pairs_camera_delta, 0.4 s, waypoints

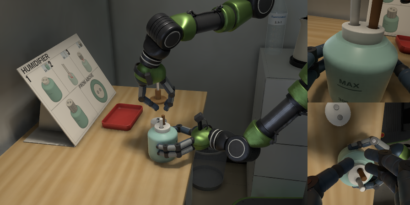R 21 9 971, 27 81 52, 96 -20 -20, 14, tips 0 -15 143, 12 16 145, -12 16 146. L 29 113 971, -99 9 14, 9 -45 89, 82, tips 0 51 145, 12 -48 146, -12 -49 146. Base. Camera 589, -4 -89 -44

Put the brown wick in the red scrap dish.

R: position x=+4 y=-3 z=-37 rotation rx=+2.6 ry=-2.9 rz=-0.6 grip=+4 thumb thumb_x=+0 thumb_y=-3 thumb_z=+2 index index_x=+0 index_y=+0 index_z=+0 middle middle_x=+0 middle_y=+1 middle_z=+1 | L: position x=+0 y=+0 z=+0 grip=-15 thumb thumb_x=+0 thumb_y=-26 thumb_z=-3 index index_x=+0 index_y=+22 index_z=-2 middle middle_x=+0 middle_y=+22 middle_z=-2 | base forward=+0 left=+0 turn_left=+0.0
